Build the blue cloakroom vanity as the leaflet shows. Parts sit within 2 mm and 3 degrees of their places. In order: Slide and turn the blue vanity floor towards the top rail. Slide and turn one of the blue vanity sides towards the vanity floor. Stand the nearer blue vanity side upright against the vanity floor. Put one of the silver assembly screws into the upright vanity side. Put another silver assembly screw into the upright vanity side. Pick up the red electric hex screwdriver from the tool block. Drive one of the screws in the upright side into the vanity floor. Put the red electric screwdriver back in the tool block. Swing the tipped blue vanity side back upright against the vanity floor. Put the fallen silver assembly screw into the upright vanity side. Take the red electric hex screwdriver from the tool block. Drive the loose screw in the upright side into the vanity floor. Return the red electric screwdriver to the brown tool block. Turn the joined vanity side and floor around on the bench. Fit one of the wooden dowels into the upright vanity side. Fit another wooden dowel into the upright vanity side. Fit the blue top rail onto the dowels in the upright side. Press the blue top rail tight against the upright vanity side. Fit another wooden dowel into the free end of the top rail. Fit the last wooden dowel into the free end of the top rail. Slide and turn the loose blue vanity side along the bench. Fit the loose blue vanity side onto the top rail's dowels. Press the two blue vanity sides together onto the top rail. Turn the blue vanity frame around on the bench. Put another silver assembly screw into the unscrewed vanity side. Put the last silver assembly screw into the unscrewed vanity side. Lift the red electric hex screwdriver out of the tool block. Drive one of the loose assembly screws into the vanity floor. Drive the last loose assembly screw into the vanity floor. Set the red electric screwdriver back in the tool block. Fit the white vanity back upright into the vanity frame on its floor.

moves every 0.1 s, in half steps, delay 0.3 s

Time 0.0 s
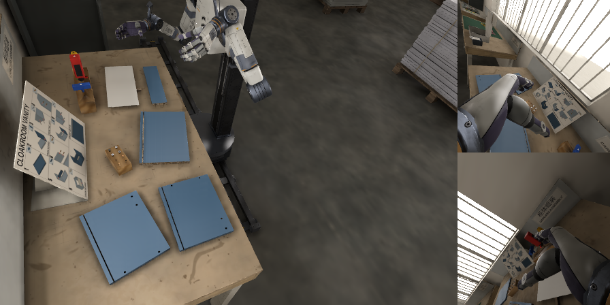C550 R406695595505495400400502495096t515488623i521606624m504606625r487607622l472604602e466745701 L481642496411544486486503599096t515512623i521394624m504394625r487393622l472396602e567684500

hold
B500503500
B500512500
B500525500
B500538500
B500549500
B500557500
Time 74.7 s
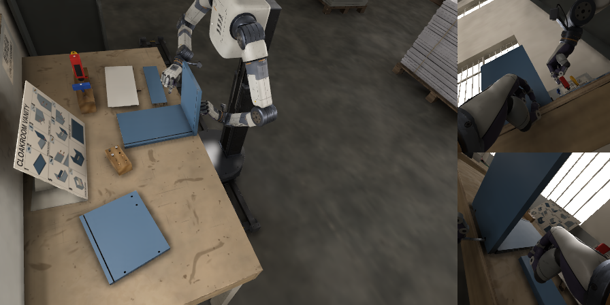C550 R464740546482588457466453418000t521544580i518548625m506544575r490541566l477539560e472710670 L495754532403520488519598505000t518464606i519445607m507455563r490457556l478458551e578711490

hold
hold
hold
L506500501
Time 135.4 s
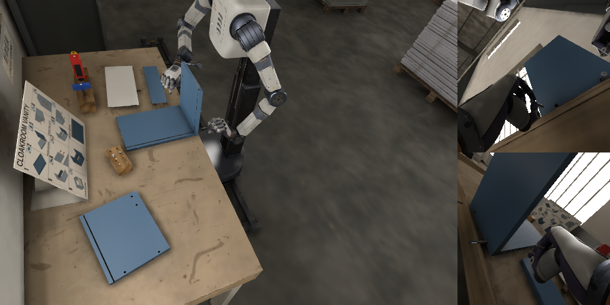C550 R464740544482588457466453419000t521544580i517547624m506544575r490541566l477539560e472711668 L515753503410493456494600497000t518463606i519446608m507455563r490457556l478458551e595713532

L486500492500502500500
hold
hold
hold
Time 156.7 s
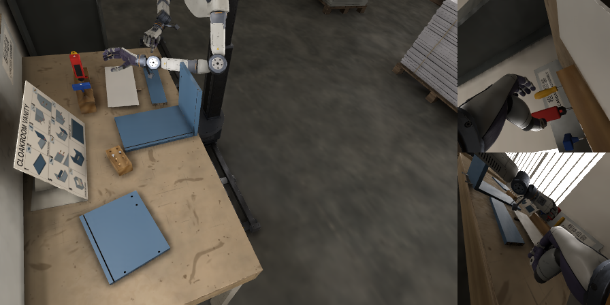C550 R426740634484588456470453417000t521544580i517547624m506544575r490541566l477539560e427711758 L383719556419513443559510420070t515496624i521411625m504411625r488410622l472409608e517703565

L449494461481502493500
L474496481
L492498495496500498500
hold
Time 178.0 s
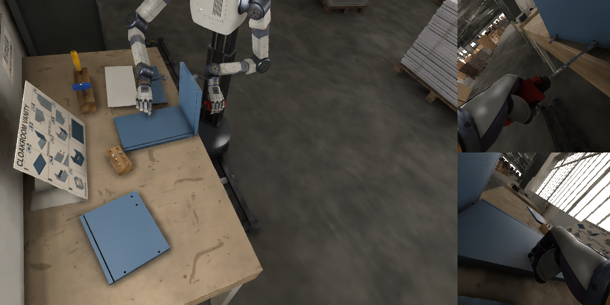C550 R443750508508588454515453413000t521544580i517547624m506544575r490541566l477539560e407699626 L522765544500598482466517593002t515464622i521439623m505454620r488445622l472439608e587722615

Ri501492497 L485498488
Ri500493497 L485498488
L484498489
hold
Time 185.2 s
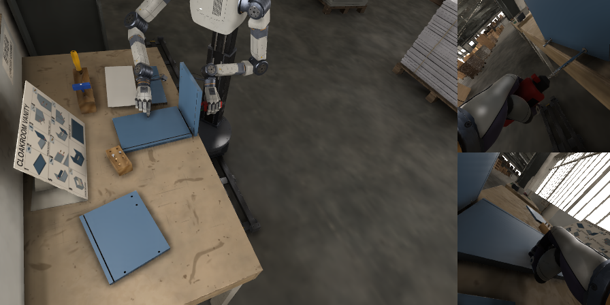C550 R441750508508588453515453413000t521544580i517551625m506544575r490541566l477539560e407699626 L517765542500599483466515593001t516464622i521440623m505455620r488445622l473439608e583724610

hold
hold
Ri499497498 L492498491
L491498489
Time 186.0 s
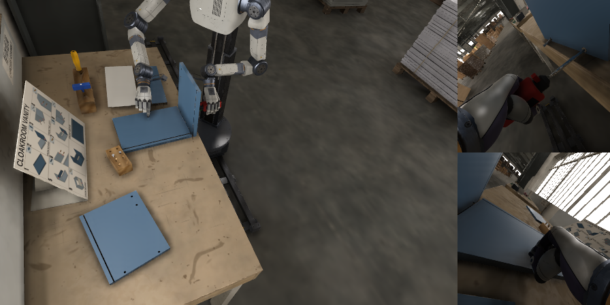C550 R441750508508588453515453413000t521544580i517551625m506544575r490541566l477539560e407699626 L516765542500599484466515593001t517464622i521441623m505455620r488445622l473440608e582724610

hold
hold
hold
L495498492
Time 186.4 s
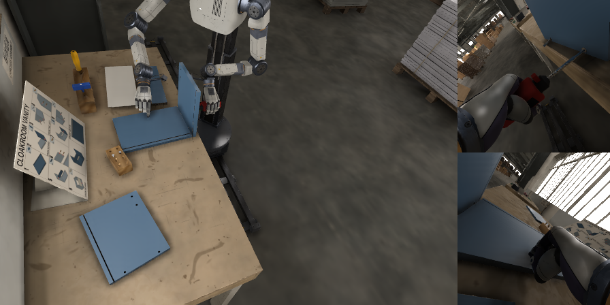C550 R441750508508588453515453413000t521544580i517551625m506544575r490541566l477539560e407699626 L516765542499599484466515593002t516465622i521441623m505455621r488445622l472442608e582724610

hold
hold
hold
hold
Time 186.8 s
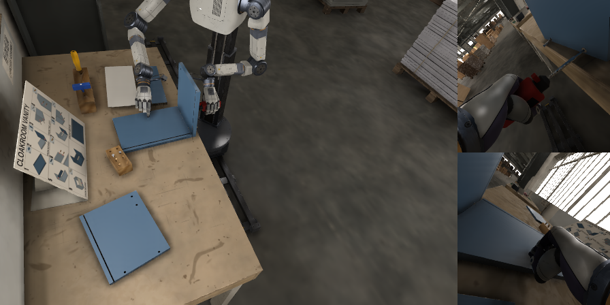C550 R441750508508588453515453413000t521544580i517551625m506544575r490541566l477539560e407699626 L515765541499599484466515593002t516465622i521441623m505454621r488445622l472442608e582724610

Ri500497498 Lt498478492i500509497l500502500
hold
hold
hold
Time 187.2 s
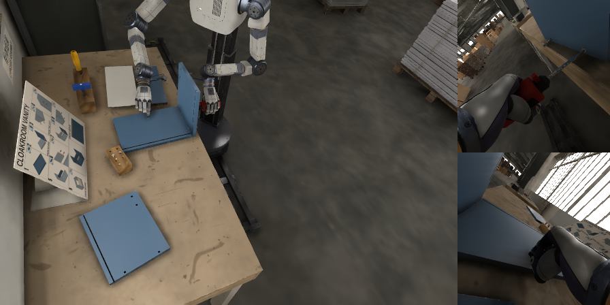C550 R441750508508588453515453413000t521544580i517551625m506544575r490541566l477539560e407699626 L515765541500599484466515593002t516465622i521441623m505454621r488445622l472442608e581724610

L495500492
L494500490493502497500
L491502489
L488502489492502498500
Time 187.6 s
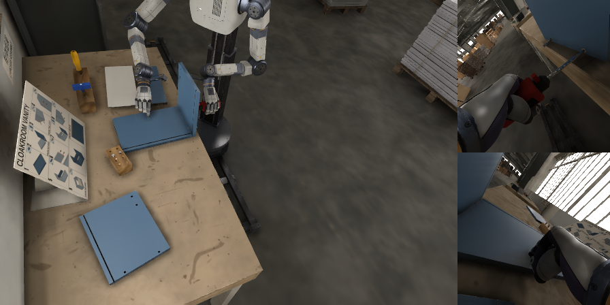C550 R441750508508588453515453413000t521544580i517551625m506544575r490541566l477539560e407699626 L515765541499599484466515593002t515465622i521442623m505454621r488445622l471442608e581724609

L487502487494502499500
L485500488l502503500
L484500486496502498500
hold
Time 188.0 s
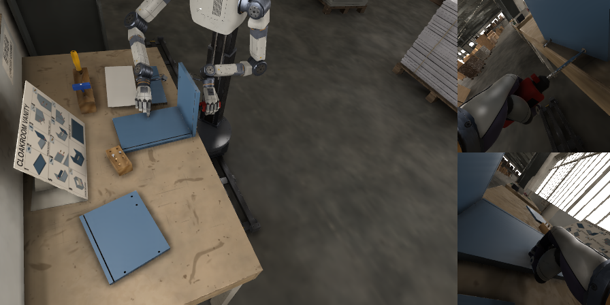C550 R441750508508588453515453413000t521544580i517551625m506544575r490541566l477539560e407699626 L515765541499598482467517593002t514465622i521442623m505454621r488445622l471442608e582724609

Ri500496498
Ri500496498 L485498488i500507498l503504499
Ri500496498 L485498488
Ri500496498
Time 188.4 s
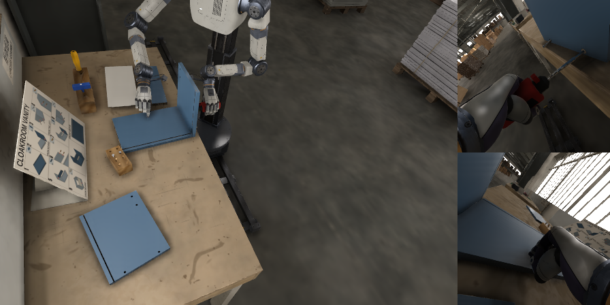C550 R441750508508588453515453413000t521544580i517551625m506544575r490541566l477539560e407699626 L515765540497598483467516593002t514465622i521442623m505454621r488445622l470442609e582724609

hold
L486498490
R500546504i500495498
hold
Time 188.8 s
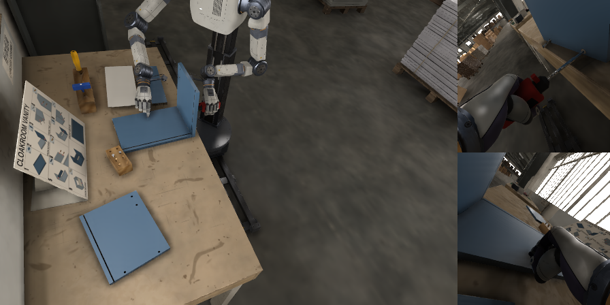C550 R441750508508588453514453413000t521544580i517551625m506544575r490541566l477539560e407699626 L514765540497598483467515593003t514466622i521442623m505454621r488445622l471443609e582724609

Ri500495498
Ri500495498
Ri500495498
Ri500495498 L488500489
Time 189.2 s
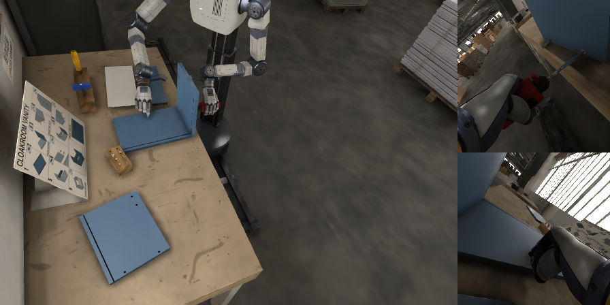C550 R441750508508588453514453413000t521544580i517551625m506544575r490541566l477539560e407699626 L514765540496599483467514593003t514466622i521442623m505454621r488445622l471444608e581724609

L485500488
hold
L485498488
Ri500494497 L484498486t505472488i499509496l502500500
hold
L483500487
Ri501493497
hold
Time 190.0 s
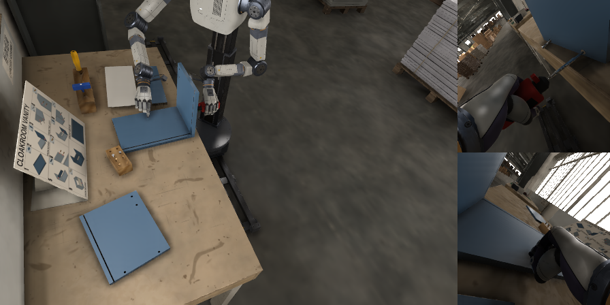C550 R441750508507588453514453413000t521544580i516552626m506544575r490541566l477539560e407699626 L513765540496598483467515593002t514466622i520444622m505454621r488445622l471443608e581724609

hold
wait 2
Ri501492497 Le490504480
Ri501492497
Ri501492497 L484496486
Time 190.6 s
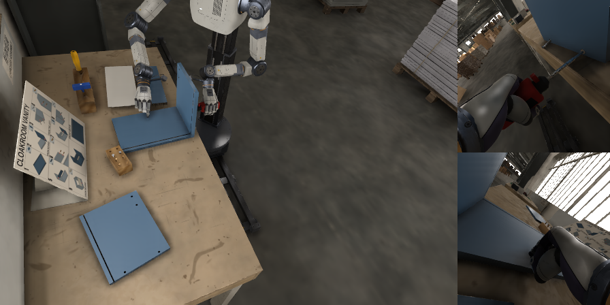C550 R441750508507588453514453413000t521544580i516552626m506544575r490541566l477539560e407699626 L513765540496598483467515593001t514465621i520444621m505454621r488445622l471443608e581724609

Ri501492497 L483496487
Le484502486
L483498487
Ri501491496 L483498487e485502481
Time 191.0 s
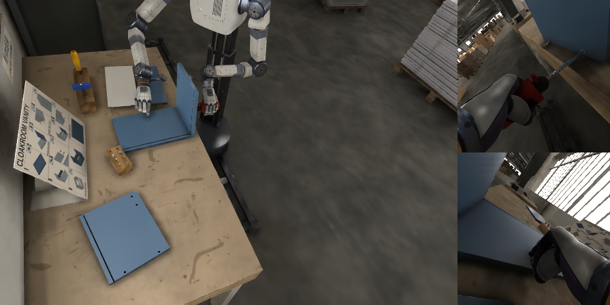C550 R441750508507588453514453413000t521544580i516552626m506544575r490541566l477539560e407699626 L513765539496598483467515593001t514465621i520444621m505454621r488445622l471443608e582724607

L483498487e488504477
hold
hold
hold
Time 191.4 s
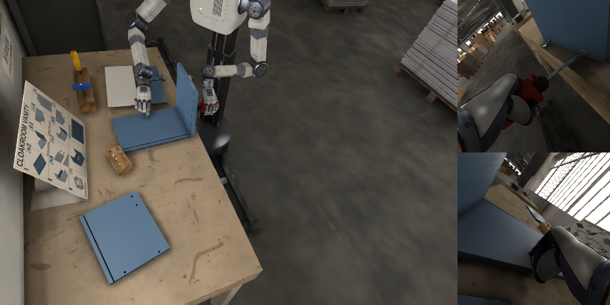C550 R441750508507588453514453413000t521544580i516552626m506544575r490541566l477539560e407699626 L513765539496598483467515593001t514465621i520444621m505454621r488445622l471443608e582724605

Ri501490496
hold
Ri502490496
hold
Ri502489496
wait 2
R504546507 L486498490497500495500
Ri502489495 L490498492
R502546506 L493498493497500495500
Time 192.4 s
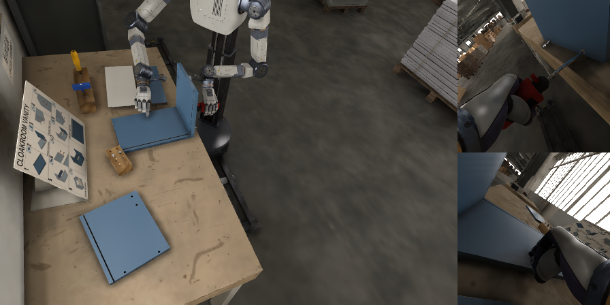C550 R441750508507588453514453413000t521544580i517552626m506544575r490541566l477539560e407699626 L513765539496598483467515593001t514465621i520444621m505454621r488445622l471443608e583724604

L494498494497500495500
R499544506i502489495 L497498495498500497500
R499538506 L501498497
R499528506 L506500498498500497500
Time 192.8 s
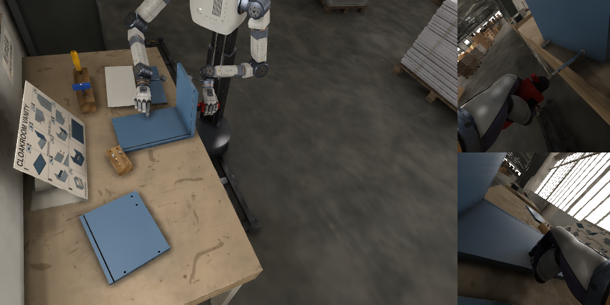C550 R441750507508588453514453413000t521544580i517551625m506544575r490541566l477539560e407699626 L513765539495598483467514593001t515465621i520444621m505454621r488445622l471443608e583724604

R496514505 L514500503
R492500503 L524498508
R485482498i501493497 L536498515t502474490i500507498l500500501
R471464492i500497498 L547498522
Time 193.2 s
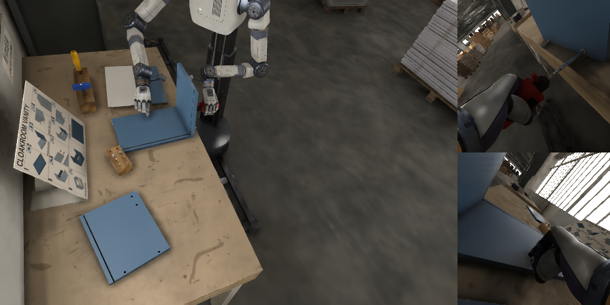C550 R441750507508589455514454412000t521544580i517548624m506544575r490541566l477539560e406698625 L513766540495599485468513594001t516465621i520444621m505454621r488445622l472443608e584724605

R470456486i499502501 L555498527
R474464488i499505502 L561500530t501475490l501503499e562474522
R486476492 L552500526e553476516
L531500516
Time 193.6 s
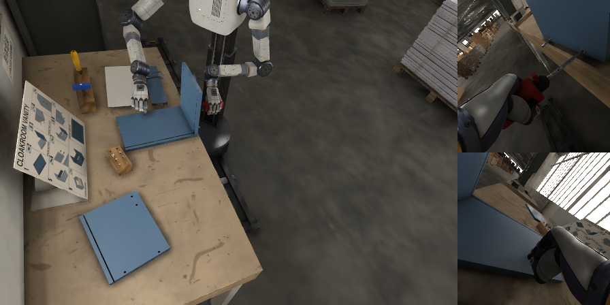C550 R436745506507590456514456411000t521543581i518543623m506544575r490541566l477539560e402692623 L521765543496599485468513594001t516465621i520444622m505454621r488445622l471442610e592721608

hold
hold
hold
R500520500
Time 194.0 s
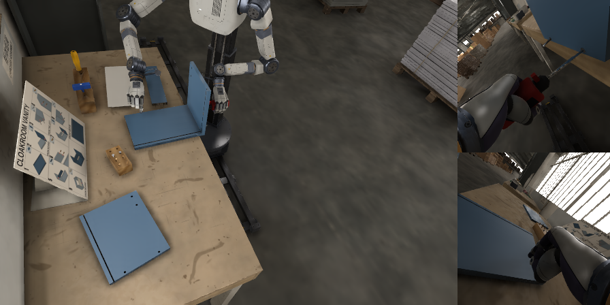C550 R434742505507590457515456411000t521544580i517548624m506544575r490541566l477539560e400689622 L527765546496599484468514594001t516465621i520444622m505454621r488445622l472444609e599718610

R500538500
R501546502
R501540502 L503498501500498500500
R500532504
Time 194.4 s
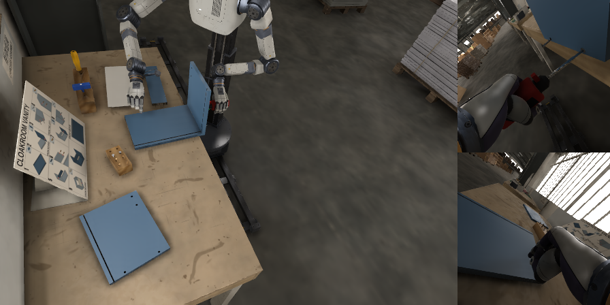C550 R434745504507590457515456411000t521544580i517548625m506544575r490541566l477539560e401690622 L527765546496599484468514594001t516464621i520444622m505454621r488445622l472444609e599718610

R499530506
R497534507 L502500499498500501500t500475491i500508498l501501500
R496542505 L499500498
R498542504 L498500497503500501500
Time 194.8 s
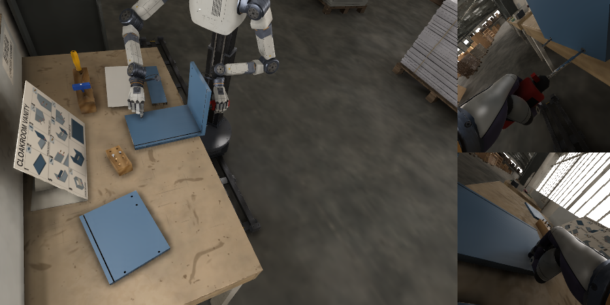C550 R434750505508589456515455412000t521544580i517549625m506544575r490541566l477539560e404693622 L528765546497599485468514594000t516464621i520444622m505454621r488445622l472444609e599718610

R497542502i501497499 L497500495503500501500
Ri501496499
Ri501495498
Ri501494498
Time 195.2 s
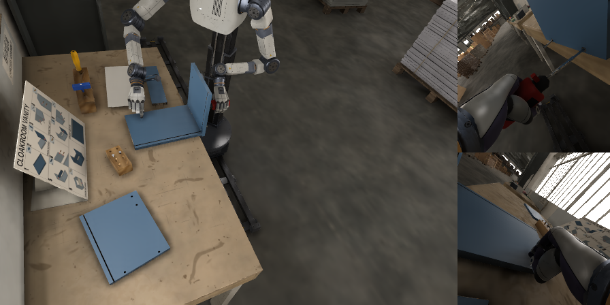C550 R434750505508588454515453413000t521544580i517551626m506544575r490541566l477539560e404694623 L528765547496599485468513594001t516465622i520443622m505454621r488445622l471443609e599718610

L497500495503502501500
Ri501492497 L498500497i500510496
Ri501494498 L500500496503500501500
L501502497
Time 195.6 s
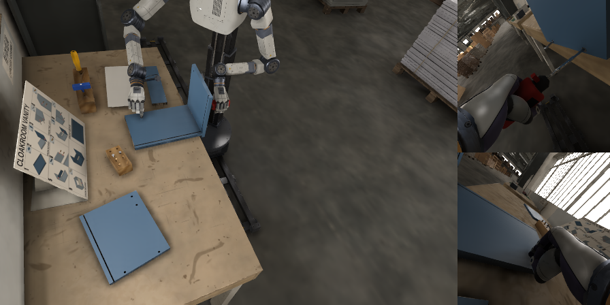C550 R434750505508588454515453413000t521544580i517551625m506544575r490541566l477539560e404694623 L528765547495599485468513594001t516465622i520443622m505454621r488445622l471443609e599718610

Ri501494498
Ri501493498 L501500497503500501500
Ri501492497 L502500496
Ri501491497 L505500497
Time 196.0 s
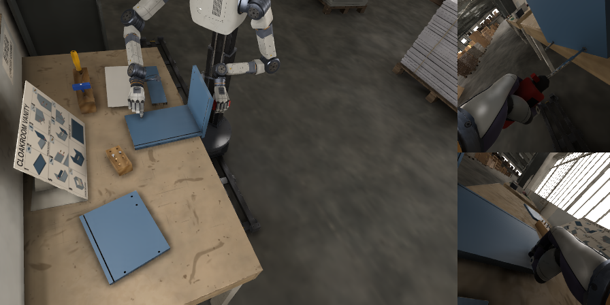C550 R434750505508588454515453413000t521544580i517551625m506544575r490541566l477539560e404694623 L528765547495599486468512594001t516464622i520444622m505454621r488445622l471443609e600718610

L506500498502500499500
L504500500t499475489i500508498
Ri501494498 L503500498
Ri501493498 L501500497
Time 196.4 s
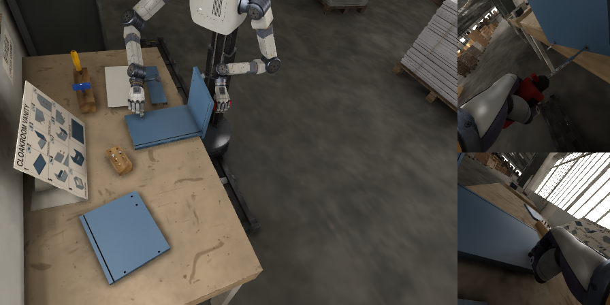C550 R434750505508588454515453413000t521544580i517549625m506544575r490541566l477539560e404694623 L530765547494599487468511594001t516464622i520444622m505454621r488445622l471443609e601717610

hold
Ri501492497
Ri502491497
Ri502490496
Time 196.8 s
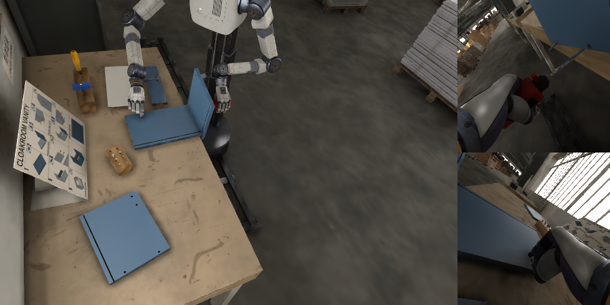C550 R434750505508588454515453413000t521544580i517550625m506544575r490541566l477539560e404694623 L530765548494599487468511594001t515464622i520443622m505454621r488445622l471443609e602717610

Lt500476490i500510497l502502499
Ri501489496
Ri501490496
Ri502489496
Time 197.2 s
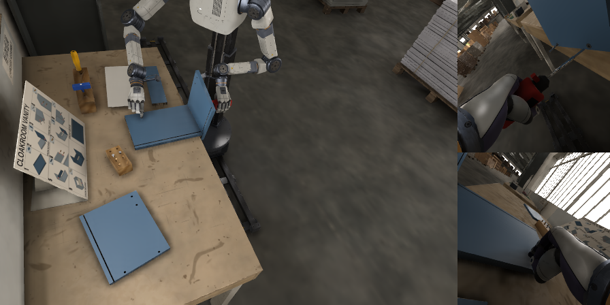C550 R434750505508588454515453413000t521544580i517550625m506544575r490541566l477539560e404694623 L530765548494599487468511594001t515464622i520443622m505454621r488445622l472443609e602717610

Ri502489496 Ll501501500
hold
hold
hold
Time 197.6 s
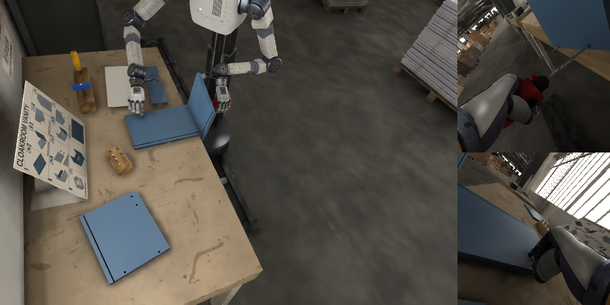C550 R434750505508588454515453413000t521544580i517548625m506544575r490541566l477539560e404694623 L530765548494599487468511594001t515464622i520443622m505454621r488445622l472443609e602717610

hold
hold
hold
hold
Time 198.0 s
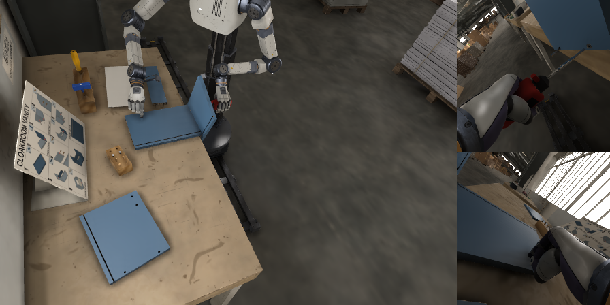C550 R434750505508588454515453413000t521544580i517548625m506544575r490541566l477539560e404694623 L530765548494599487468511594001t515464622i520443622m505454621r488445622l472442609e602717610

hold
hold
hold
hold
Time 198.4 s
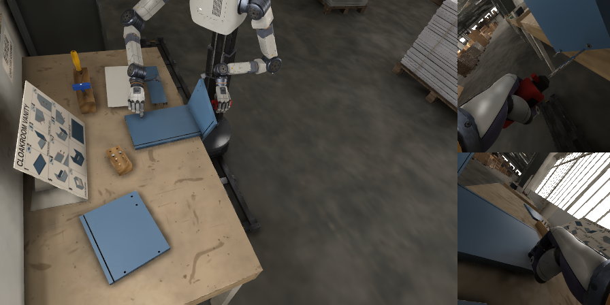C550 R434750505508588454515453413000t521544580i517548625m506544575r490541566l477539560e404694623 L530765548494599487468511594001t515464622i520443622m505454621r488445622l472442609e602717610

hold
hold
hold
hold
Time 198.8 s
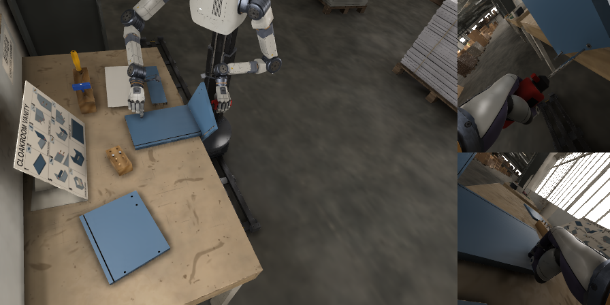C550 R434750505508588454515453413000t521544580i517548625m506544575r490541566l477539560e404694623 L530765548494599487468511594001t515464622i520443622m505454621r488445622l472442609e602717610

hold
Ri502491496
hold
R497542507i501492496
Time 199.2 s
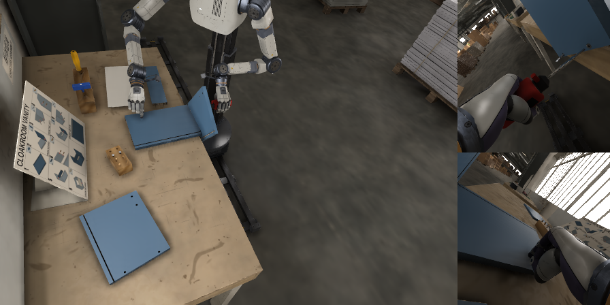C550 R434750505508588454515453413000t521544580i517548625m506544575r490541566l477539560e404694623 L530765548494599487468511594001t515464622i520443622m505454621r488445622l472442609e602717610

hold
Ri501493497
Ri501494497
Ri501494497
